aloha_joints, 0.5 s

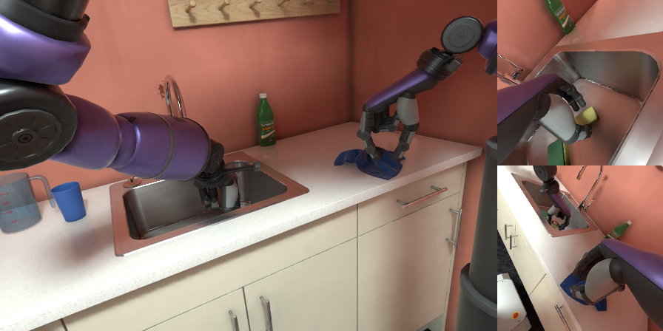R joints -20 14 -25 133 3 -71 2, 416 -148 984, 0 0 -100, 88 47 0, 28, tips 26 55 218, 42 109 220, 11 109 219, -17 70 115, -37 69 104. L joints 27 41 -67 88 19 -35 39, 658 278 787, 0 0 -100, -91 42 0, 60, tips 26 -38 217, 42 -125 220, 11 -125 219, -17 -70 114, -38 -69 104. Torso joints 806. Camera -194 548 1306, 87 -36 -35, -42 -90 -12
[0.466, 0.708, -1.166, 1.541, 0.334, -0.608, 0.672, 0.36, 0.026, -0.038, 0.217, 0.042, -0.125, 0.220, 0.011, -0.125, 0.219, -0.017, -0.070, 0.114, -0.038, -0.069, 0.104, -0.342, 0.247, -0.438, 2.316, 0.047, -1.247, 0.030, 0.17, 0.026, 0.055, 0.218, 0.042, 0.109, 0.220, 0.011, 0.109, 0.219, -0.017, 0.070, 0.115, -0.037, 0.069, 0.104, 0.806]

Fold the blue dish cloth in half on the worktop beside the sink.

[0.511, 0.810, -1.154, 1.808, 0.376, -0.795, 0.717, 0.36, 0.026, -0.039, 0.217, 0.042, -0.125, 0.220, 0.011, -0.125, 0.219, -0.017, -0.070, 0.116, -0.037, -0.069, 0.104, -0.343, 0.248, -0.438, 2.314, 0.046, -1.243, 0.030, 0.17, 0.026, 0.055, 0.218, 0.041, 0.108, 0.219, 0.011, 0.109, 0.219, -0.018, 0.070, 0.115, -0.036, 0.069, 0.104, 0.807]
